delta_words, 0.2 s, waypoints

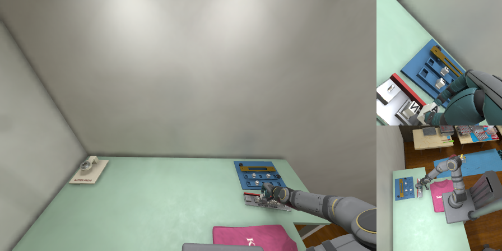R 393 705 357, 0 100 0, 15 0 99, 3, tips 13 29 104, 13 52 105, 5 38 52. Base. Camera 1576, 0 58 81, 100 0 0

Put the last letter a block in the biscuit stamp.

R down 2 tipaway 1 close 3t501509497i501491497m500500501 B500500500
